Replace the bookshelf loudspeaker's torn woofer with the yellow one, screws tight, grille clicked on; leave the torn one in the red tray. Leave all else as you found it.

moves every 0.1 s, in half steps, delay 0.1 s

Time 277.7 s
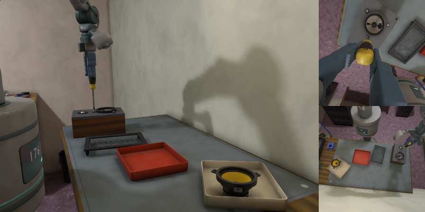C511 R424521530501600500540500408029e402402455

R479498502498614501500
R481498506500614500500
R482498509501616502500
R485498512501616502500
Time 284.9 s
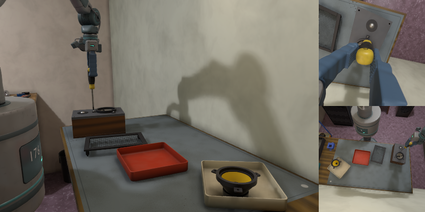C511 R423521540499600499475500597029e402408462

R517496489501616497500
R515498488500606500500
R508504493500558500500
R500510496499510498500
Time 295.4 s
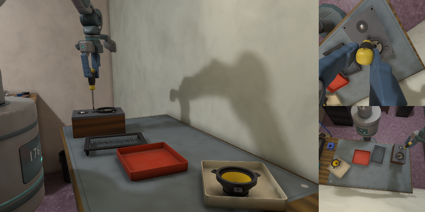C511 R426522538500600500551500586029e404407461

R492500501501452502500
R486500503501404502500
R481500501502386499500
R480500497503384501500
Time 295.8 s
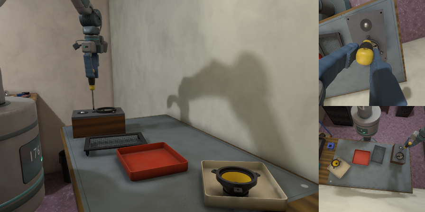C511 R425522539500600500508500600029e403408462

R481500495501384502500
R482500492498386501500
R483500490498386501500
R486500486500384500500
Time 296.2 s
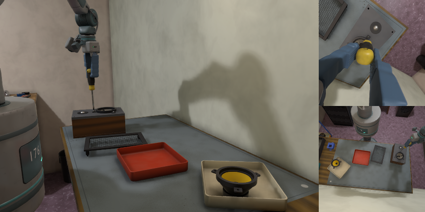C511 R421522539500600501429500570029e401407461

R489500483500384500500
R491500482500384500500
R494500481498386501500
R499500481497386499500
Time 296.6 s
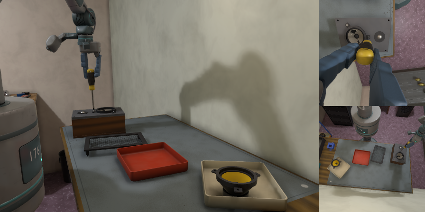C511 R419522536500600501400500491029e400405459

R503500480499384498500
R505500481499384498500
R509500484499386498500
R512500487499386498500
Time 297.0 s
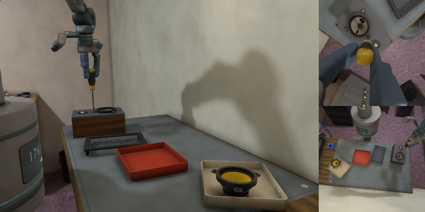C511 R420522533499600501434500425029e401403457

R515500490499384498500
R517500493501384497500
R516500496501386497500
R515500500501386497500
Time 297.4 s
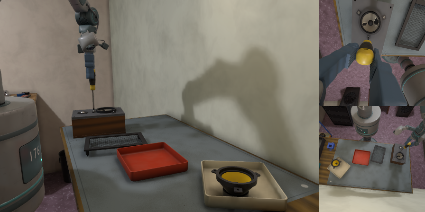C511 R423522531499600500515500401029e402403456

R515500505502384499500
R511500506502392499500
R506500504504434499500
R500500500504476499500
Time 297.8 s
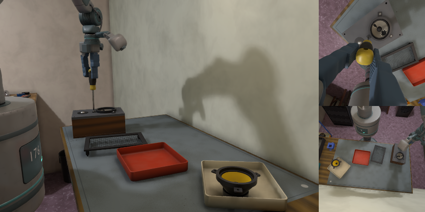C511 R426522532499600499587500451029e404404458

hold
hold
R497490499
R497482497502502499500
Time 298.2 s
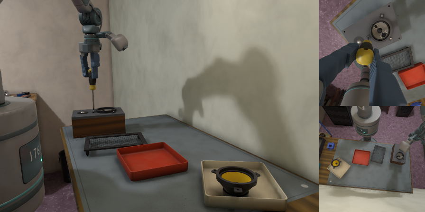C511 R427522532499600500589500454029e404404457

R495484493500516500500
R494492491500538500500
R490496491500570500500
R484496491498596501500
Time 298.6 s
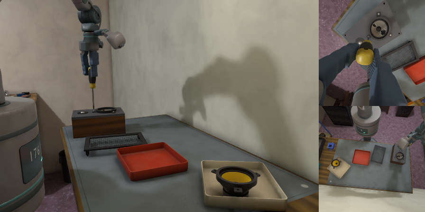C511 R426520531500600500577500436029e403403456

R483496494498606501500
R481498497498608501500
R482498498498608501500
R482498503498608501500
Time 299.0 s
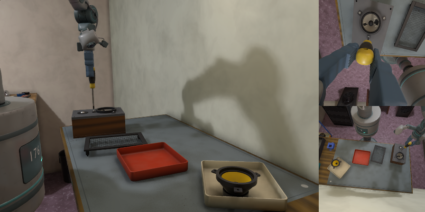C511 R422520531500600500507500400029e402402455

R483498507500608500500
R486498508500608500500
R489496511501608502500
R492496512501608502500
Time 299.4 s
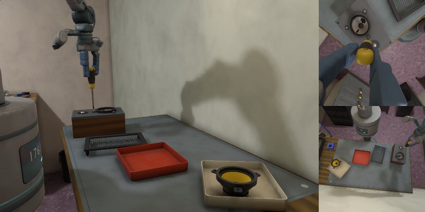C511 R419520533500600500432500427029e400403456

R494498513500608500500
R499498513500610500500
R501498514500610500500
R505498513500608500500
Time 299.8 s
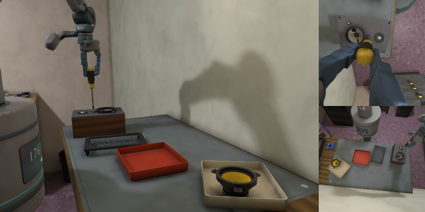C511 R419521536500600500400500491029e400404459

R509498512502608499500
R510496509502608499500
R512496504500608500500
R514496503500608500500
